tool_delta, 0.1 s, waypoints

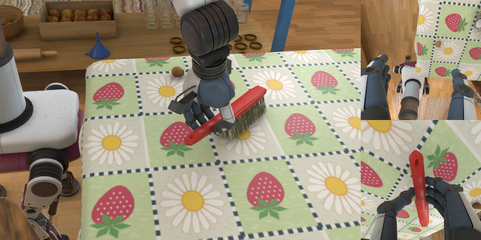R 81 508 609, 10 98 16, -75 -3 66, 16, tips 0 -18 144, 23 15 146, 0 16 147, -23 16 146. L -26 332 980, 0 100 0, 16 0 -99, 126, tips 0 76 145, 23 -74 147, 0 -74 147, -23 -74 147. Camera 581, 3 63 77, 100 -4 0

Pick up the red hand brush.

R501560501499506499486t500520491i500490497m500488495r500489496 L500500500
